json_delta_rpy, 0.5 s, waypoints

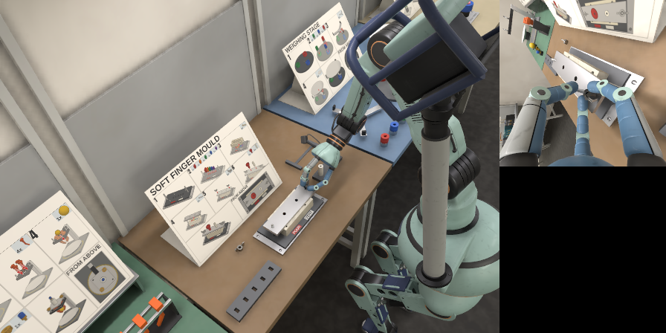R 332 142 90, 15 82 -55, -11 -54 -83, 18, tips 0 -17 146, 15 9 147, -14 8 147. Base. Camera -185 866 1146, 50 -47 -73, -77 -63 -12

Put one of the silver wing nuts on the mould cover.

{"arm": {"position": {"x": 0.1, "y": -0.2, "z": -2.7}, "grip": 0.16, "thumb": {"thumb_x": 0.0, "thumb_y": -6.5, "thumb_z": 0.5}, "index": {"index_x": 1.9, "index_y": 3.2, "index_z": -1.5}, "middle": {"middle_x": -2.6, "middle_y": 3.0, "middle_z": -1.7}}, "base": {"forward": 0.1, "left": -0.1, "turn_left": 0.0}}
